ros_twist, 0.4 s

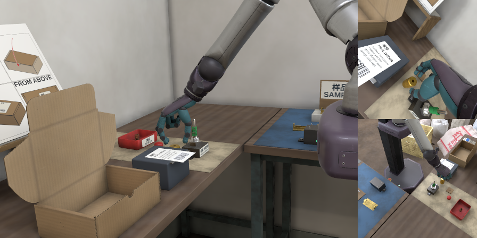R 580 -190 76, 0 0 -100, 97 25 0, 41, tips 15 19 124, 24 75 125, 6 75 125, -10 41 66, -21 39 60. Base. Camera 93 828 431, 41 -88 -25, -91 -41 -6

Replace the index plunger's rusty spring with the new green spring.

twist: {linear: {x: 0.006, y: 0.011, z: -0.054}, angular: {x: 0.00, y: 0.00, z: 0.00}}
gripper: {position: 0.040}
thumb: {thumb_x: 0.000, thumb_y: 0.003, thumb_z: 0.000}
index: {index_x: 0.000, index_y: 0.000, index_z: 0.000}
middle: {middle_x: 0.000, middle_y: -0.003, middle_z: 0.000}
ring: {ring_x: 0.000, ring_y: 0.000, ring_z: 0.000}
little: {little_x: 0.000, little_y: 0.000, little_z: 0.000}
cmd_vel: {linear: {x: 0.000, y: 0.000}, angular: {z: 0.000}}
